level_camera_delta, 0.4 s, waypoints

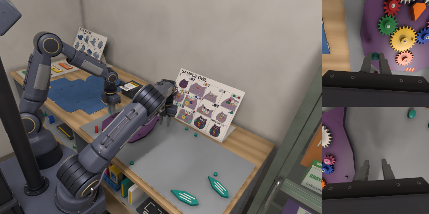R 68 710 929, 1 100 2, 93 0 -37, 29. L -230 712 1015, -1 100 0, 74 1 -67, 17. Base. Camera 799, 4 55 84, 100 -7 0

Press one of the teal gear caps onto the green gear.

R570500420499500501500 L564514530500500499483 B500500500
